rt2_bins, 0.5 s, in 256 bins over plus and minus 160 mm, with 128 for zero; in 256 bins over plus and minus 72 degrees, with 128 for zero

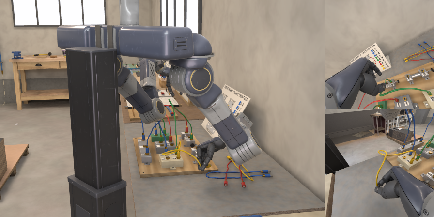R 343 -41 950, -59 -18 -78, -16 98 -10, 0, tips 16 40 125, 17 51 126, 7 45 63, -10 43 56, -22 42 51. L 544 284 1172, 13 -6 -99, -90 42 -14, 14, tips 15 -27 124, 15 -68 126, 7 -44 74, -10 -41 65, -21 -39 59. Base. Camera -683 -881 1524, 68 70 -25, 72 -70 -1

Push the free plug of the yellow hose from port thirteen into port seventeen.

0 139 143 82 128 128 128 255 128 128 128 128 128 128 128 128 128 128 128 128 128 128 128 128 128 128 128 128 128 217 128 128 128 128 128 128 128 128 128 128 128 128 128 128 128 128 128 128
